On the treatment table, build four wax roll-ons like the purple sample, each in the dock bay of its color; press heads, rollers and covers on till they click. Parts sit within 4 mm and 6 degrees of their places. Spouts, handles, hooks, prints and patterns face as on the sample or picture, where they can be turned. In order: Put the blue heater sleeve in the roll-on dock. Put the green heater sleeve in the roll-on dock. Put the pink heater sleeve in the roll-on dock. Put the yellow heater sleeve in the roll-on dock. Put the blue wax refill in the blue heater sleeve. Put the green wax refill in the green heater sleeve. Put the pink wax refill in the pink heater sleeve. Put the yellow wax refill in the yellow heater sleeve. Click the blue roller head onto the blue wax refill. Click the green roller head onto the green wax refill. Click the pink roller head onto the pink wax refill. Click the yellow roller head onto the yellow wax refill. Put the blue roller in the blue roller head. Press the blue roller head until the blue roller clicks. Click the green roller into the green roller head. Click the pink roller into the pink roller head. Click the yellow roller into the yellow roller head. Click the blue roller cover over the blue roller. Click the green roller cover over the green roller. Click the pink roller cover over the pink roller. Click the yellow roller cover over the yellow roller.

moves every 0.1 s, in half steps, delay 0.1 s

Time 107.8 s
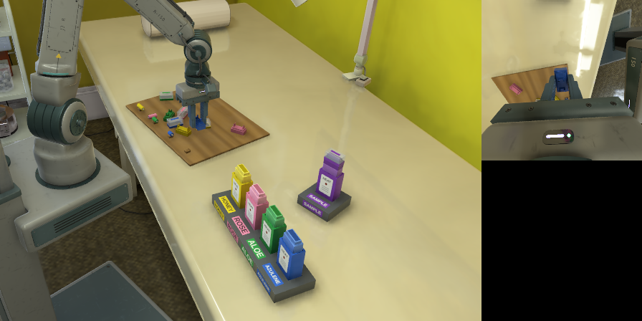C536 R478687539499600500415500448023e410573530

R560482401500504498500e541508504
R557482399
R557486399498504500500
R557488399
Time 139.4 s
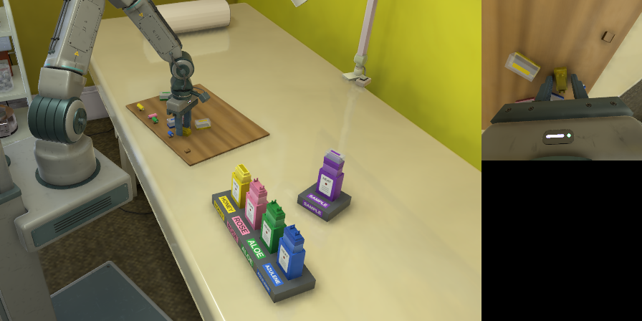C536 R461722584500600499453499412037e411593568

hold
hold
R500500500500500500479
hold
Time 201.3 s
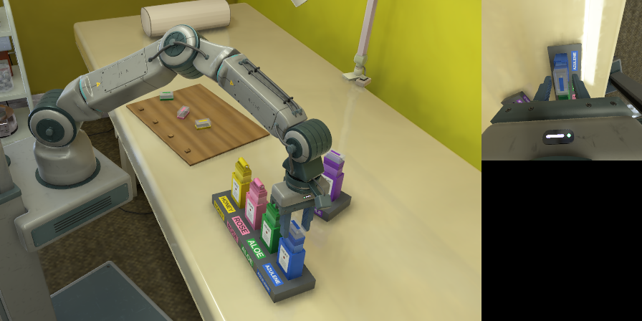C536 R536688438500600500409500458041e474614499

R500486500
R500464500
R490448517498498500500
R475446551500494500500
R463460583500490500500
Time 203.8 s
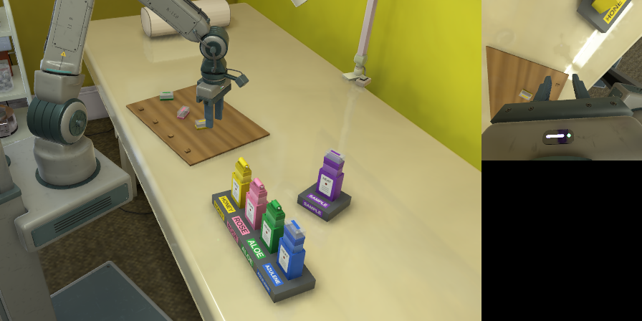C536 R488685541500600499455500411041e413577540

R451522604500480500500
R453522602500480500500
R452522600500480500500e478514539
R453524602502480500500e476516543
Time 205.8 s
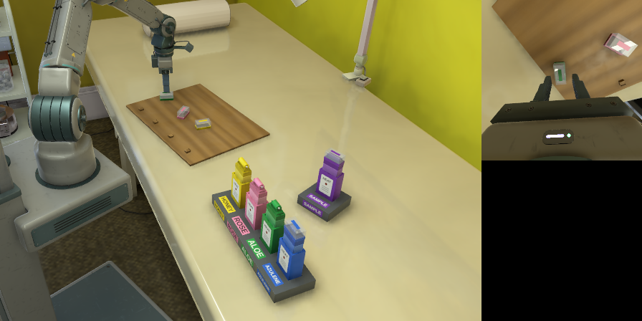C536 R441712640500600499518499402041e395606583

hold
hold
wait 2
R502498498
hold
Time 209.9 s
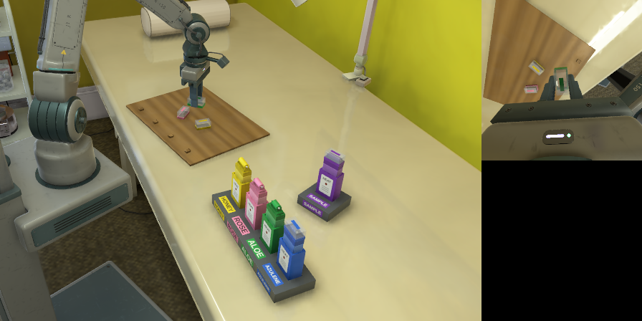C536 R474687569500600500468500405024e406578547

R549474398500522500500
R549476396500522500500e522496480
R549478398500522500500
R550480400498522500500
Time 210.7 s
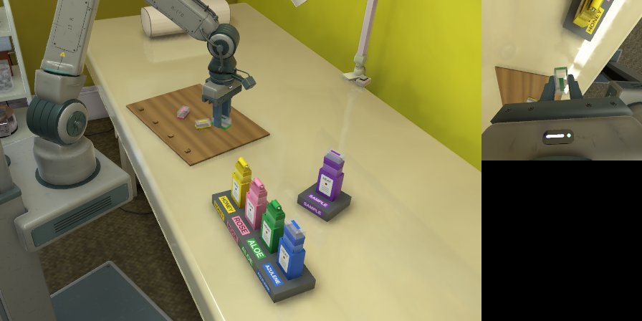C536 R494678527500600501440500420024e417576537

R549488396498522500500
R549490396500522500500
R551492396500522500500e568526493
R551492396500524498500e571530488
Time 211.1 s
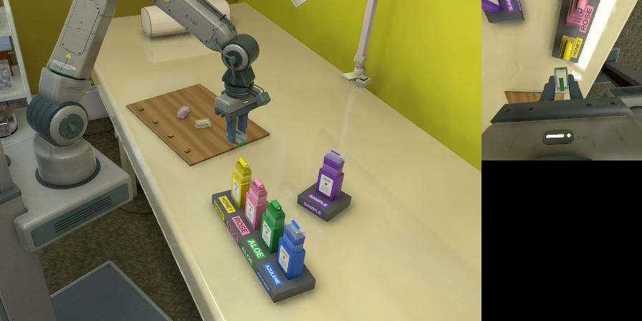C536 R505676505500600500427500431024e429580535

R549492396500524500500
R549492396500522500500
R549494396498522500500
R549494396498522498500
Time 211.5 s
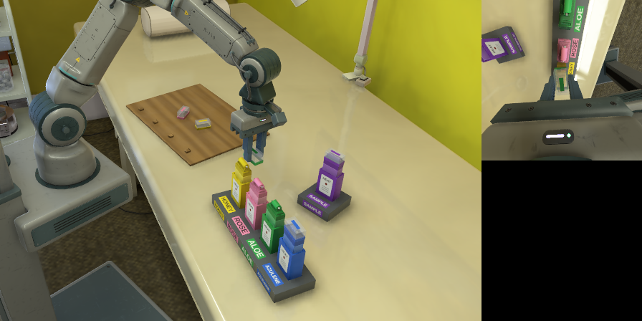C536 R515674483499600500417500444024e444587531

R549494396500520498500
R548496400500516498500
R538508421500512500500
R526516447500508500500
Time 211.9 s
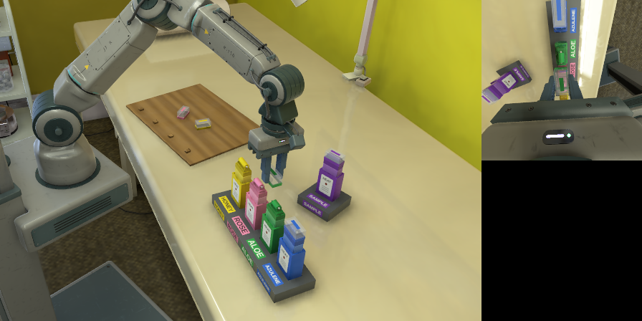C536 R525673462500600500410500456024e458595520

R513512474
hold
hold
R498500500
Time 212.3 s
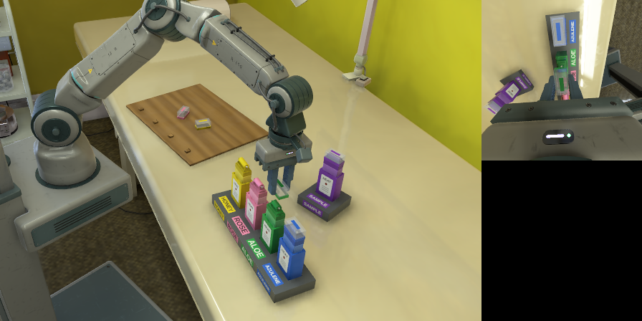C536 R527675457500600500409500458024e463599515

hold
hold
hold
R498500502e501504508
hold
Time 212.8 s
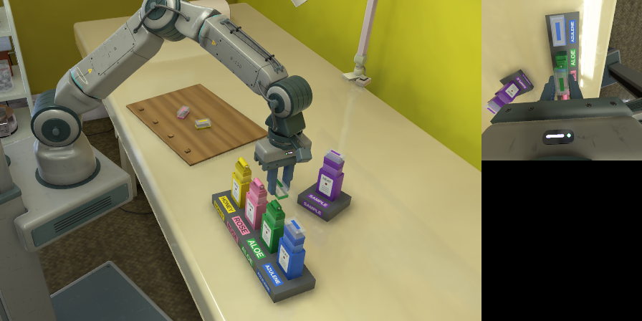C536 R527676457500600500409500458024e463599515

hold
hold
hold
R502516498
R502534498
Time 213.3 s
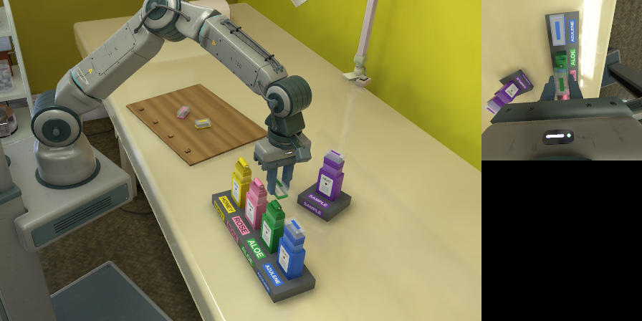C536 R527676457500600500409500458024e463600516

R502544498
R500538500
R498530500
R500524500
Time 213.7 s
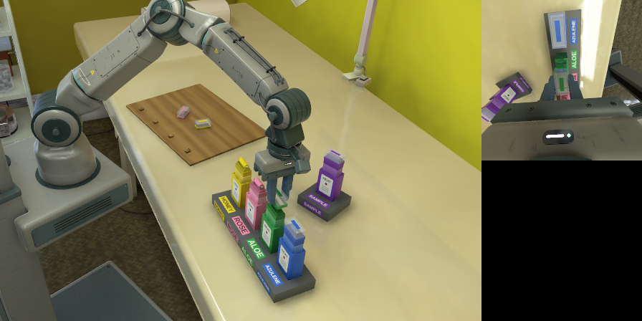C536 R527683457500600500409500458024e465602516

R500520500
R500518500
R500518500
R500518500
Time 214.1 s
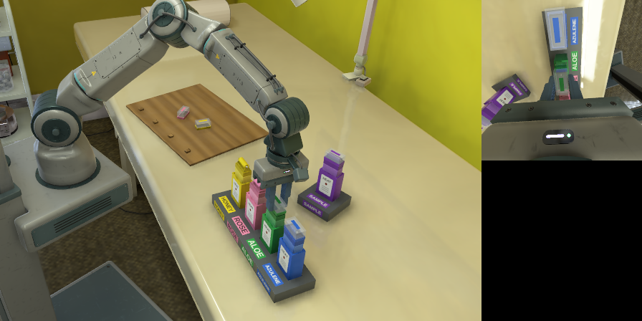C536 R527688457500600500409500458024e466603516

R500524500
R500530500500500500500
R500532502
R500528502
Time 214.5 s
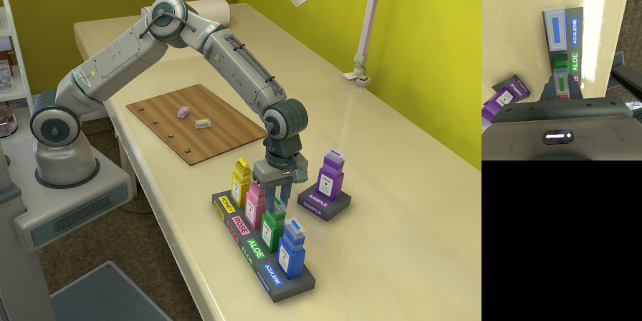C536 R527688457501600500409501458024e467603515

R502516502
R502502502
R500500502
R500500500
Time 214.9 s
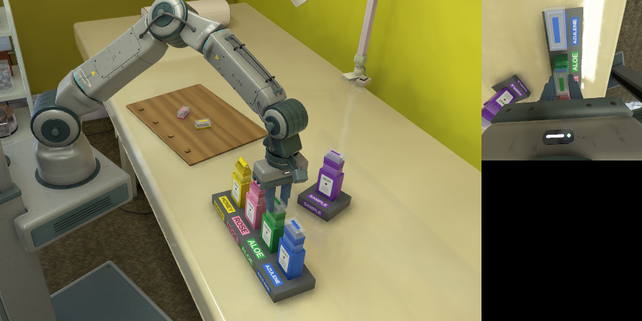C536 R527688457500600500409500458024e466603516

hold
hold
hold
R500500500500500500517
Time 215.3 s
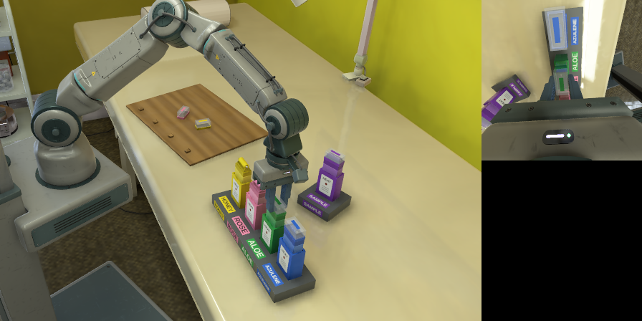C536 R527688457500600500409500458024e466603516

hold
hold
hold
R500496500
R500476500
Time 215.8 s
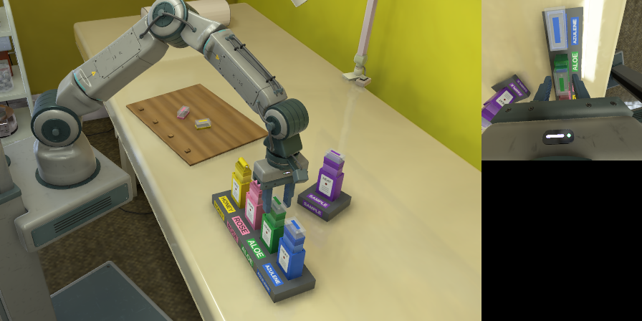C536 R527688457500600500409500458041e466603516

R497454506
R484444534500490500500
R469452566500480500500e451456546
R461474587500470500500
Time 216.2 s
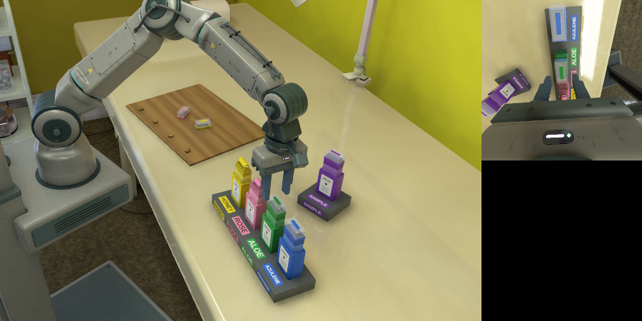C536 R525679461500600500411500454041e463599517

R460494591500466500500
R461506589500462502500
R461506585500460502500
R461506585500460500500
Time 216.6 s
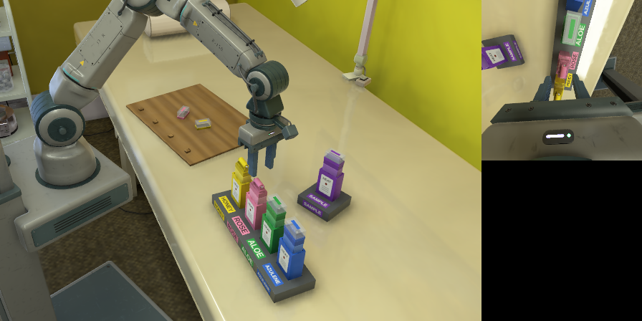C536 R517678480500600500426500433041e450590527

R463506584500462500500
R463506584500462500500
R463506584500460502500
R461508585500460502500
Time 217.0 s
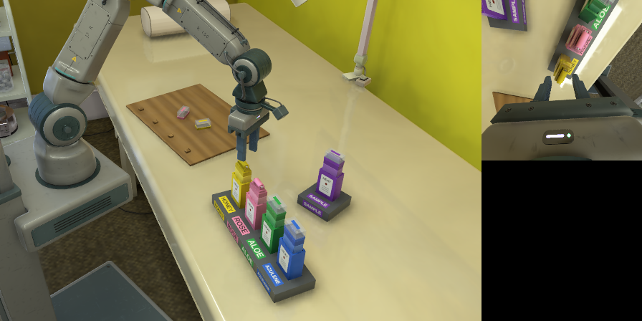C536 R509679497501600500447500415041e438583531

R463508584500460500500e451482513
R463510584500460500500
R463512584500462500500
R461514585500462500500
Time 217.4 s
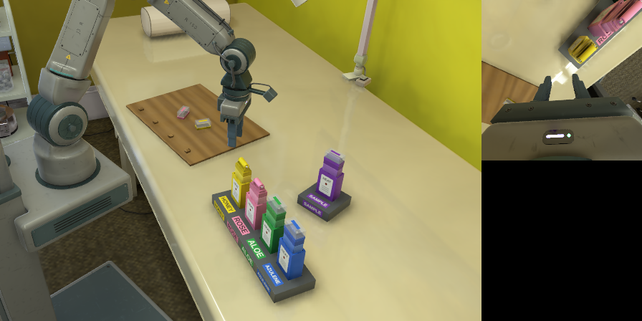C536 R501681515500600500474500404041e428579533

R463514584500460500500
R463514584500460502500
R463518584500460502500
R463520586500460500500
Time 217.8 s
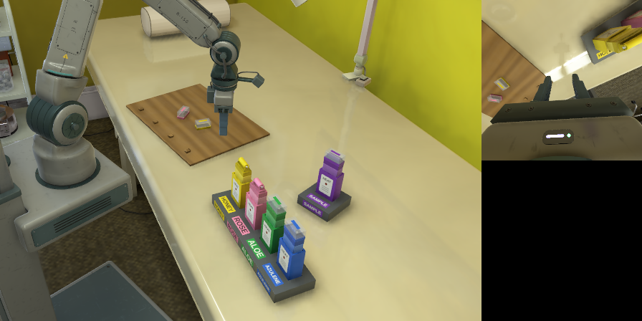C536 R494684533500600500502500400041e421577534

R461520585500462500500
R461520585500462500500
R463524584500460500500
R463526584502460500500
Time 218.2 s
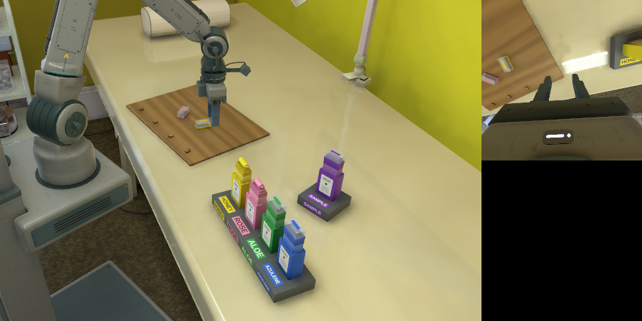C536 R486688550500600499530499405041e417576537

R463526584502460502500
R463526584500460500500e492512537
R463530586500460500500
R461532587500462500500
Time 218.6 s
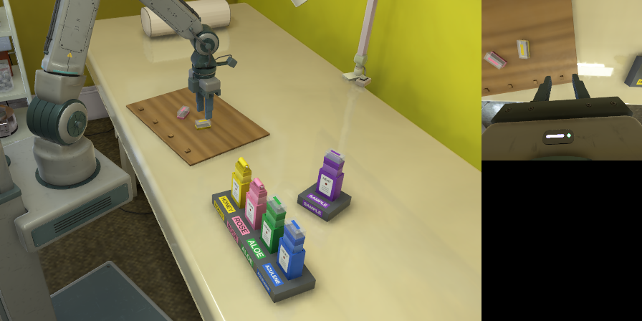C536 R480693565500600500553500415041e416578542

R463530584500462500500
R463530584502460500500
R461532585502460500500
R463532584500462500500
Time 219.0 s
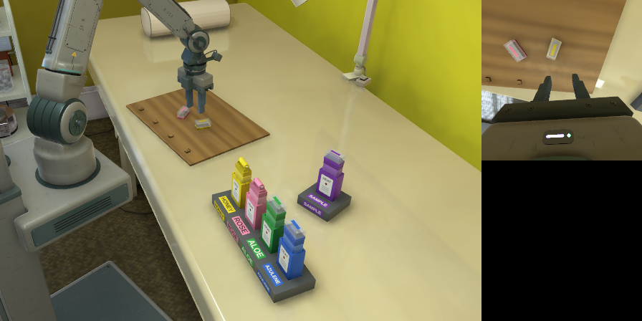C536 R470700586500600500577500436041e415582551

R463532584500462500500
R459534589500464500500
R459536589500468500500
R468538572500476500500
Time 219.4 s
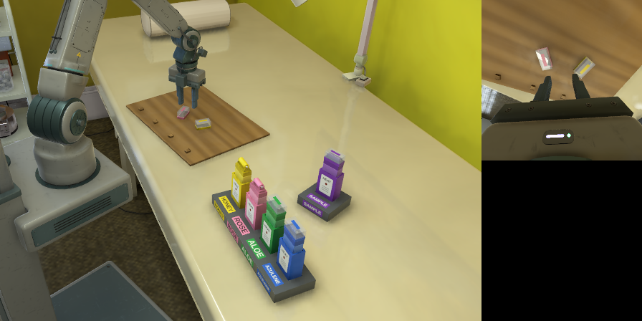C536 R463707603500600499591499458041e415587560

R479536547502486500500
R490522521502494500500e498516520
Re497506508
hold
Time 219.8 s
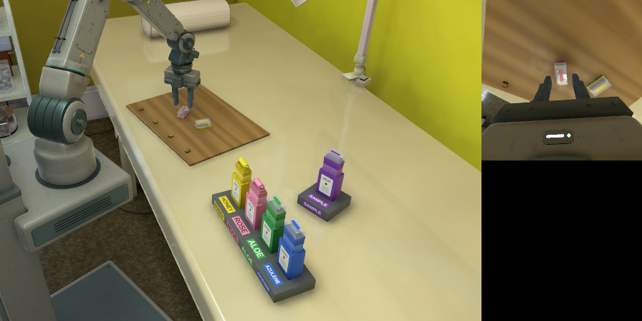C536 R459713612500600500594499467041e414593567

hold
hold
hold
R502500500
hold
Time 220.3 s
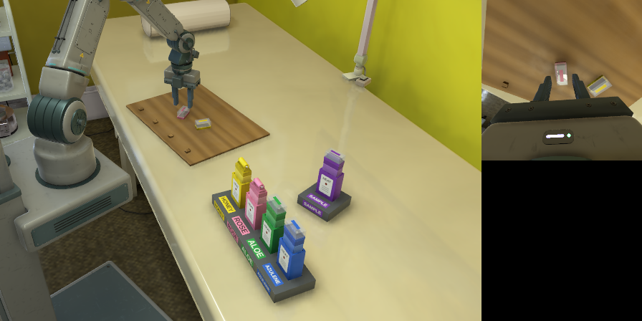C536 R459713612500600500594499467041e414593567

hold
hold
R500516500
R498532500
R498538500
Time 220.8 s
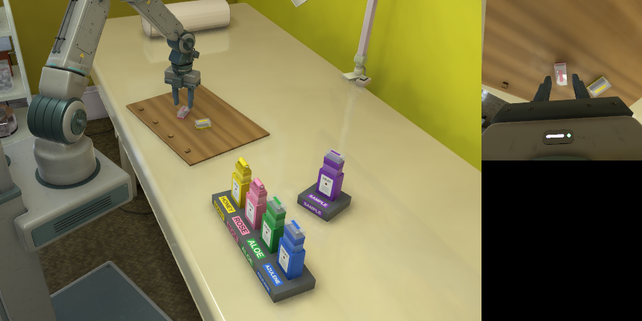C536 R459714612501600500594499467041e415593568

R500532500
R500524500
R500514500
R500506500
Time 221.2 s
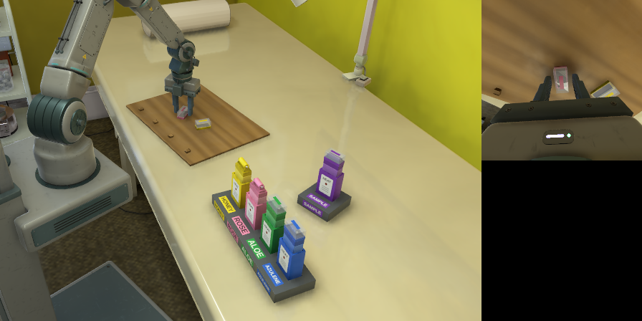C536 R459721612500600500594500467041e417597571

hold
hold
R500498500500500502478
hold
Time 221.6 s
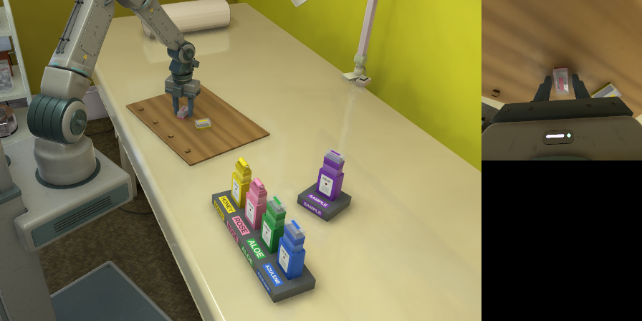C536 R459722612500600500594499467041e417597571

R500500500500500500500
hold
R500500500
R502500500500500500494
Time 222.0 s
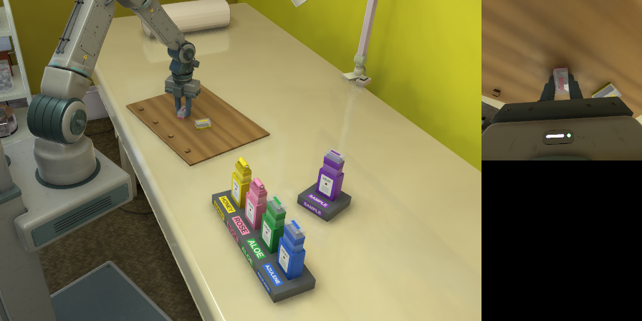C536 R459722612500600500594500467024e417597571

hold
hold
hold
R500478498
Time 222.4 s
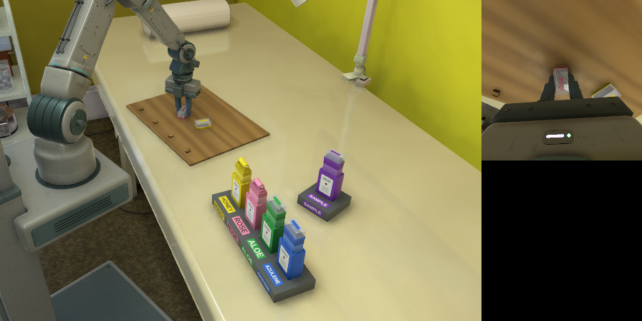C536 R459722612500600500594500467024e417597571

R503454492
R514434466500496500500
R526432439500492500500
R536436420500490500500
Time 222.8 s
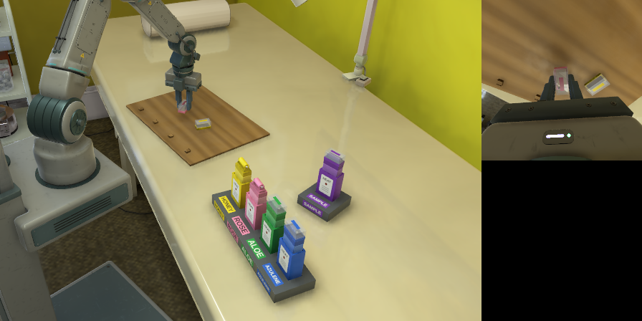C536 R461712608500600500595500469024e416592566

R540446409500486500500
R542452405498484500500e505464437
R542454405498484500500e501468439
R540452405498484500500
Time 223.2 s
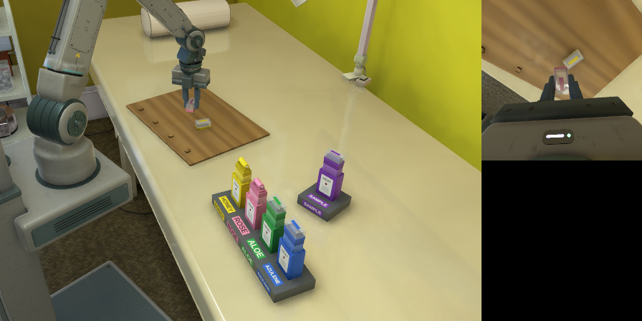C536 R469701589500600500598500479024e417583552

R542452405500484500500
R542454405500484500500
R542456405498484500500
R542458405498484500500
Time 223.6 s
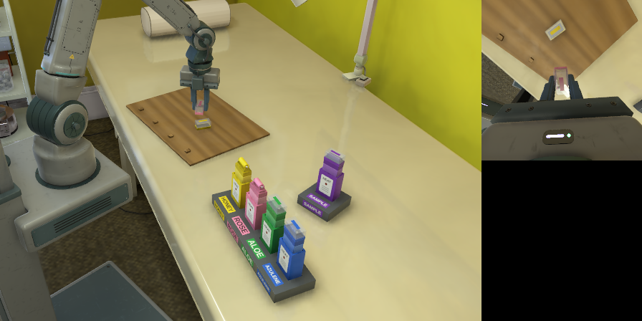C536 R477691570500600500600500490024e417577539

R542460403500484500500
R542464401500484500500
R544468401500482500500
R544470401498482500500
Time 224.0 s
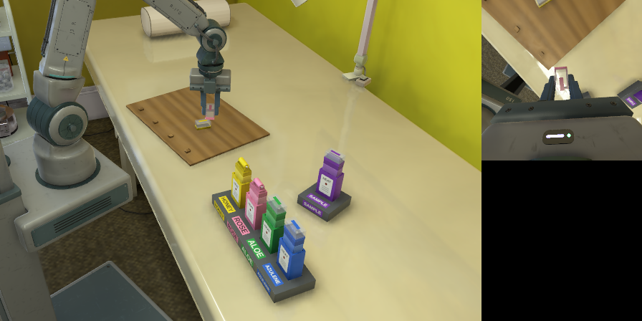C536 R486683550500600500600500502024e417574528

R545472399498482500500
R545476399500482500500
R545480399500482500500
R545484399498482498500
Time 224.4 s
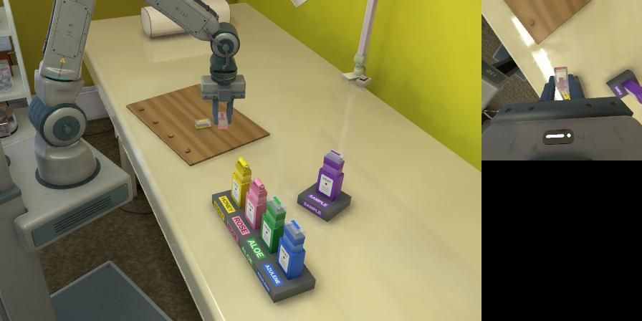C536 R495678529499600501599500515024e420573522

R543486399498482498500
R543488399500482500500
R545488397500482500500e543514489
R547490396500482500500
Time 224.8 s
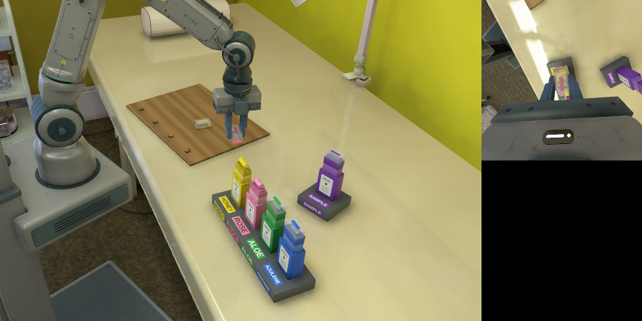C536 R504675508500600500596500528024e426575518

R545490399498482498500
R545492397498484498500
R542496401500486500500
R534506422500490500500
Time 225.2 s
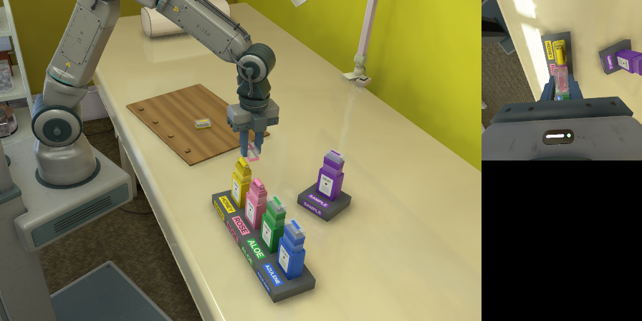C536 R512673489500600500592500538024e435578514

R522514447500494500500
R511512475
hold
hold
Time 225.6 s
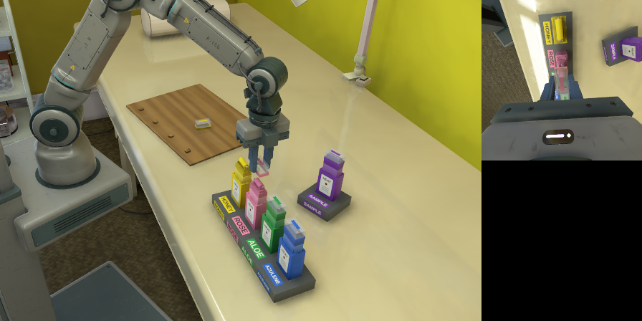C536 R517675476500600500590500543024e443582510

hold
hold
R500516502
R502534502
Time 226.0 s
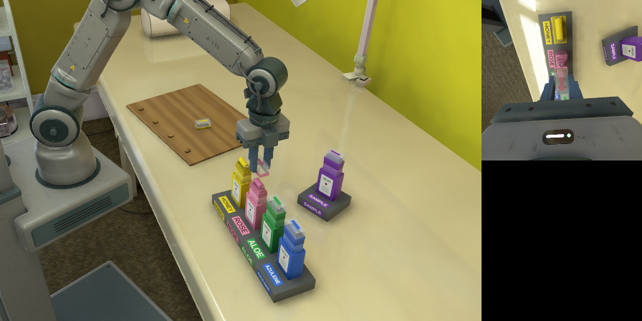C536 R517675477500600500590500543024e443582510

R502542502
R502538500
R498530500
R498524500
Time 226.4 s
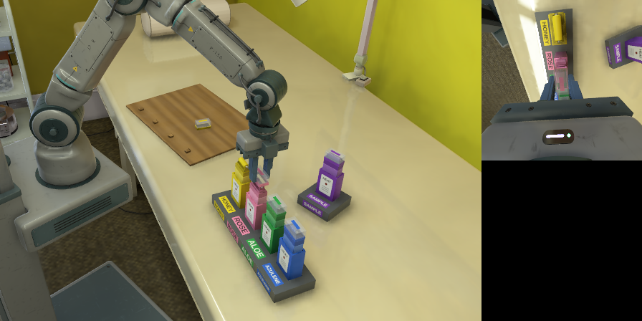C536 R518683477500600500590500543024e446584510

R500520500
R502518500
R500518502
R500518500
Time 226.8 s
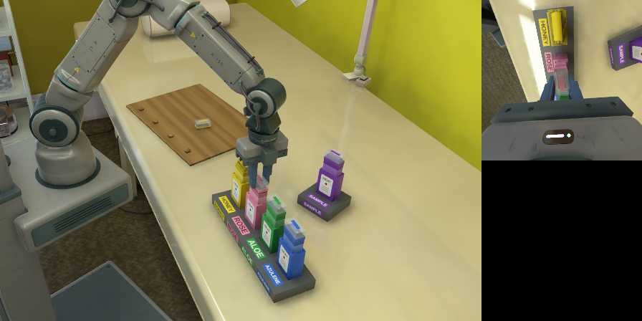C536 R518688477500600500590500543024e448585509

R498522500
R500528500
R500530500
R500526500
R498516500
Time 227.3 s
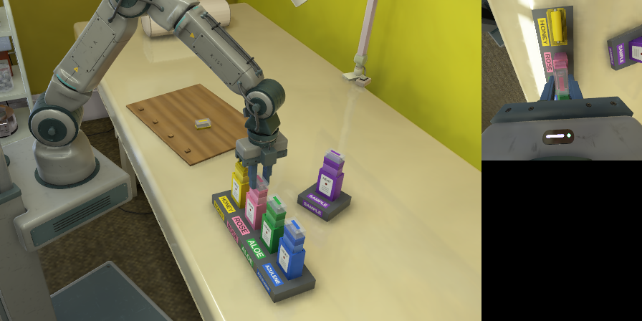C536 R518688477501600500590499543024e448586509

R498504500
R500502500
hold
hold
